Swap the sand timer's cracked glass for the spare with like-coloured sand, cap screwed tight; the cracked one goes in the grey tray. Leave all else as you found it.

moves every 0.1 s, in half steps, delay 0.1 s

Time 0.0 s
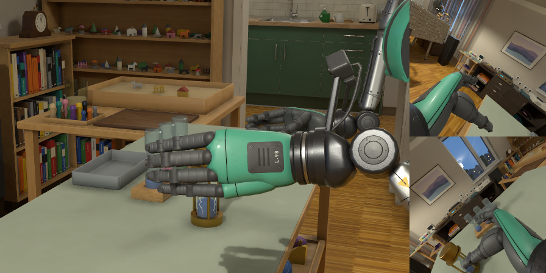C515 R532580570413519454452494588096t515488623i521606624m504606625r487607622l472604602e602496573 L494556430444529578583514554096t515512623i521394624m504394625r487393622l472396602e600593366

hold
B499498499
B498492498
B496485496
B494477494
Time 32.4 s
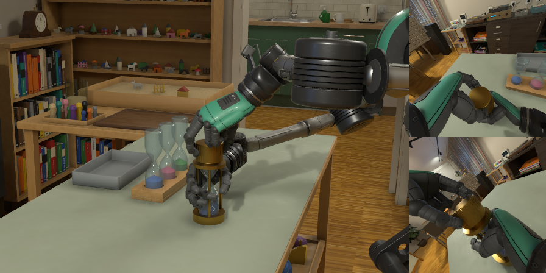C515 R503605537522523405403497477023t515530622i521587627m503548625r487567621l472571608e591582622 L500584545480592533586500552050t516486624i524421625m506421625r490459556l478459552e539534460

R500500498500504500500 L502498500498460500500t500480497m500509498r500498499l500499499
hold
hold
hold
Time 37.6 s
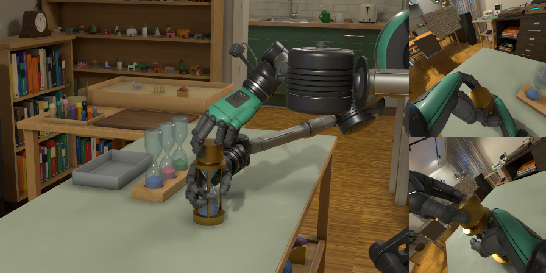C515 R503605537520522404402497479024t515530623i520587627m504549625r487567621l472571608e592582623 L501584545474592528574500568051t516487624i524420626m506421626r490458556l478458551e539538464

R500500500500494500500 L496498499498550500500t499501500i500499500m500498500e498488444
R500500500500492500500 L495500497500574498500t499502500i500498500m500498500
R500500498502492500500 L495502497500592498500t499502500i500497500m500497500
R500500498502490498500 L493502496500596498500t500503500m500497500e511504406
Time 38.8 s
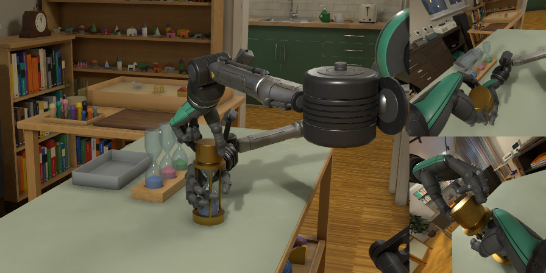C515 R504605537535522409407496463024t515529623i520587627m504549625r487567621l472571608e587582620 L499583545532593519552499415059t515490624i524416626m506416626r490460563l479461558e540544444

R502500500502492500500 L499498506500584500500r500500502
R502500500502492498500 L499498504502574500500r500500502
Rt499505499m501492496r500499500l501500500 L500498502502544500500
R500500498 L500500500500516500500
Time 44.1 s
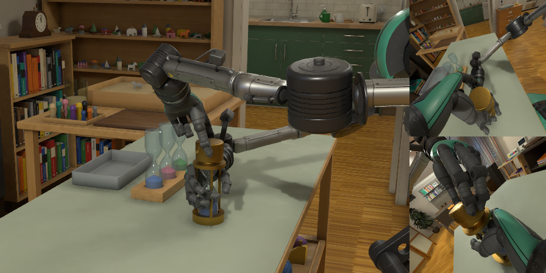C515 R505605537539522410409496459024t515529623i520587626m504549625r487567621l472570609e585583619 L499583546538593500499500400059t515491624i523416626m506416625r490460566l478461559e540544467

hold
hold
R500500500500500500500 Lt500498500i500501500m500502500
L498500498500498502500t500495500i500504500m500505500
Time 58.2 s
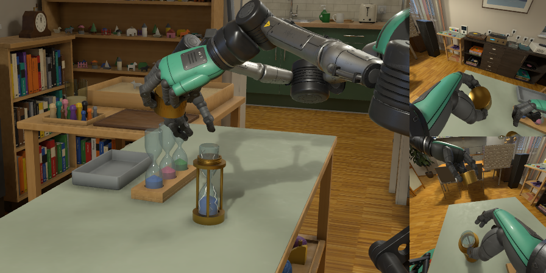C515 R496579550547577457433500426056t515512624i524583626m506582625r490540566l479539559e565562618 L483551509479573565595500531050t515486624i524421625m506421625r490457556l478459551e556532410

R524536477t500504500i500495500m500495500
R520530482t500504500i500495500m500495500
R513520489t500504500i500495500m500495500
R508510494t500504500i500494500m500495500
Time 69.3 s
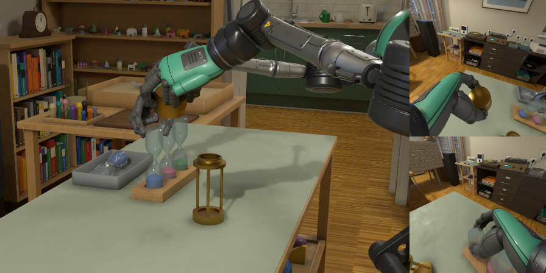C515 R470584582503581442400500494035t515520624i524569625m507570625r491540563l479539557e574557628 L483551509479573565595500531050t515486624i524421625m506421625r490457556l478459551e556532410

R514434485500498500500t501518496i499493498r499500497e501474506
R527426469500496500500t502521495i499492498m499488496r499500497l500501498
R541428454500494500500t502522495i499491498l500501498
R550436444500494500500r500501497
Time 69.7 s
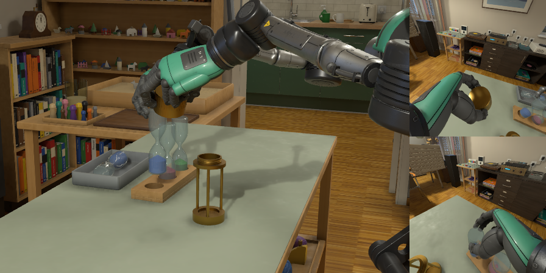C515 R474570578504581442400500492034t515520624i524569625m506570625r490540559l479540553e575552630 L483551509479573565595500531050t515486624i524421625m506421625r490457556l478459551e556532410

R552436442500494500500l500501498
R552438440500492500500
R551440440500492500500
R550446442498492500500r500502499l500501499
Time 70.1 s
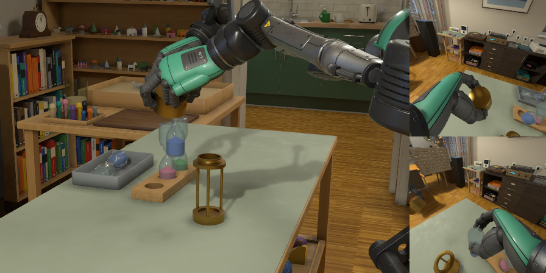C515 R484558567507581442401499488034t515520624i524569625m506570625r490541557l478541551e577549631 L483551509479573565595500531050t515486624i524421625m506421625r490457556l478459551e556532410

R547462447
R542478452500496500500
R539492455
R538500457
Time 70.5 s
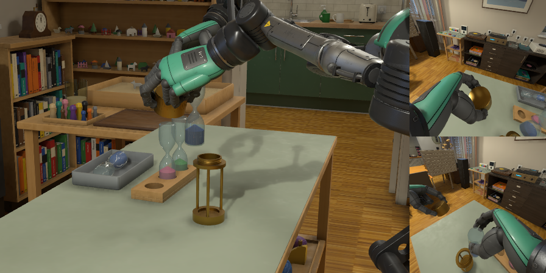C515 R495550554509582443401499484034t515520624i524569625m506570625r490543556l478542551e577547631 L483551509479573565595500531050t515486624i524421625m506421625r490457556l478459551e556532410

R533504462498498498500 Lt502480497
R527502471e503494503
R514502485
hold
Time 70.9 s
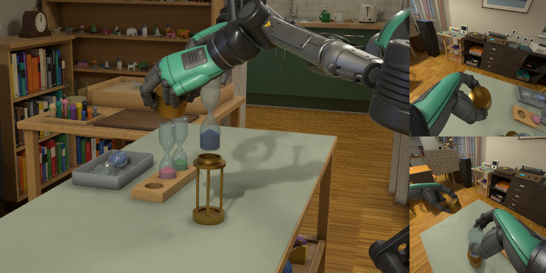C515 R501550547510581442401500483034t515520624i524569625m506570625r490543556l478542551e577547632 L483551509479573565595500531050t515486624i524421625m506421625r490457556l478459551e556532410

hold
R500498500
hold
R500500500503500503500
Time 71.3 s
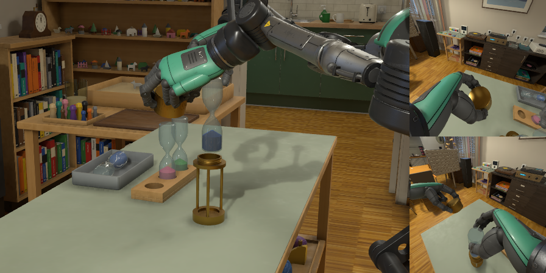C515 R501550546510581442401500483034t515520624i524569625m506570625r490543556l478542551e577547632 L483551509479573565595500531050t515486624i524421625m506421625r490457556l478459551e556532410

R500504502505500505500
R500512502
R500520500502500502500
R502524500
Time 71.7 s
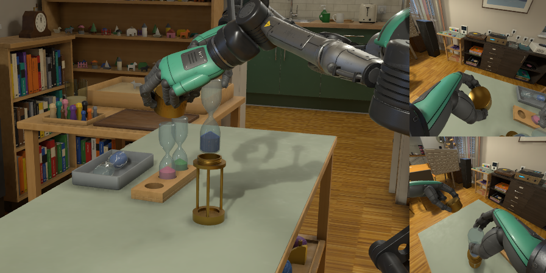C515 R501553546508583444401498483034t515520624i524569625m506570625r490543556l478542551e578547632 L483551509479573565595500531050t515486624i524421625m506421625r490457556l478459551e556532410

R502522500
R502514500
Rt501521495m500487495
hold
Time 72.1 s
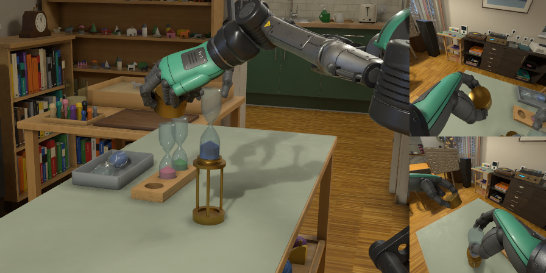C515 R501556546508583444402498483034t515520624i524569625m506570625r490543556l478542551e579548633 L483551509479573565595500531050t515486624i524421625m506421625r490457556l478459551e556532410

R500498500
R500502500
R500520500
R500540500
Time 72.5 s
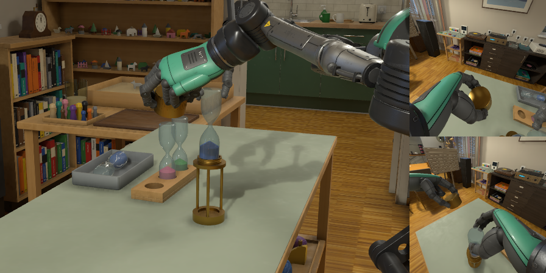C515 R501557546508583444402498483034t515520624i524568625m506569625r490543556l478542551e580548633 L483551509479573565595500531050t515486624i524421625m506421625r490457556l478459551e556532410

R502562500
R502576500
R500580500
R500574500
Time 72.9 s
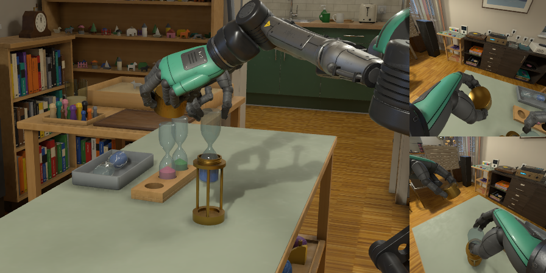C515 R501572546508583445402498483034t515520624i524568625m506569625r490543556l478542551e583551634 L483551509479573565595500531050t515486624i524421625m506421625r490457556l478459551e556532410

R502556500500500500500
R502540500
R500528500
R500520500
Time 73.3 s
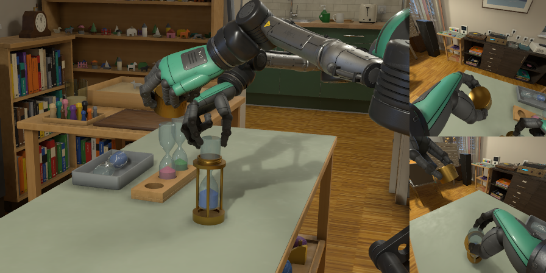C515 R501583547508583445402498483034t515520624i524568625m506569625r490543556l478542551e585554634 L483551509479573565595500531050t515486624i524421625m506421625r490457556l478459551e556532410

R502510500
hold
hold
Rt500516497i499493499m500491497
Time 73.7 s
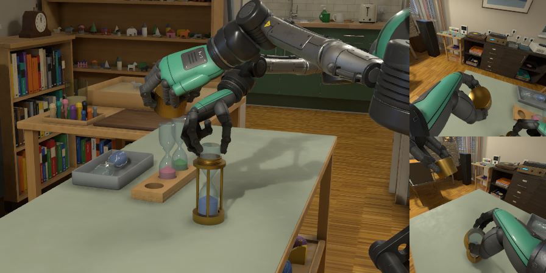C515 R501585546508583444402498483034t515520624i524568625m506569625r490543556l478542551e585554634 L483551509479573565595500531050t515486624i524421625m506421625r490457556l478459551e556532410

Rt500506499i500498499m500497499
Rt500499500i500501500m500501500
Rt500499500i500501500m500501500
Rt500498500i500502500m500502500
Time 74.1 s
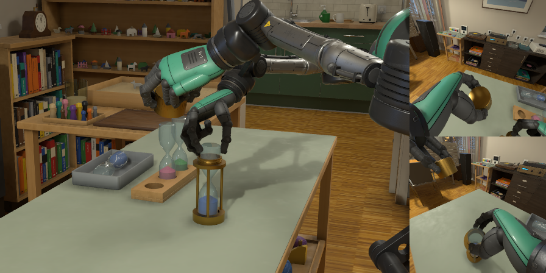C515 R501585546508583445402498483038t515518624i524570625m506571625r490543556l478542551e585554634 L483551509479573565595500531050t515486624i524421625m506421625r490457556l478459551e556532410

Rt500498500i500502500m500502500
Rt500495500i500507500m500507500r500499501l500499501
Rt500490500i500512500m500515500r500497503l501497503
Rt500487500i500516500m500521499r500498506l500499504
Rt500491500m500513500l501499503
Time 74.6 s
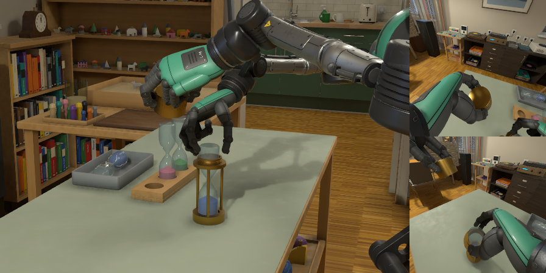C515 R501585547508583445402498483055t515511624i524579625m506582625r490540558l478540552e585554634 L483551509479573565595500531050t515486624i524421625m506421625r490457556l478459551e556532410

Ri500507500m500504500r500500503l501500506
Rr500500502
Rr500500502
R500496500r500500502
